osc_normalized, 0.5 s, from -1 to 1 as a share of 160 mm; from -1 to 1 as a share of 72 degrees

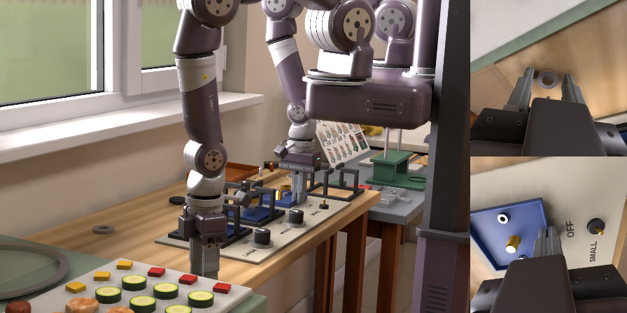R 279 -174 25, 0 0 -100, -100 1 0, 2. L 218 407 16, -1 -1 -100, 81 -59 0, 45. Base. Camera -432 1540 514, 45 -87 -21, -88 -47 3

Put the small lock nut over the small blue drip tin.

[0.000, -0.004, 0.007, 0.000, 0.000, 0.000, 0.64, -0.001, -0.003, 0.005, 0.000, -0.005, 0.000, 0.57, 0.000, 0.000, 0.000]
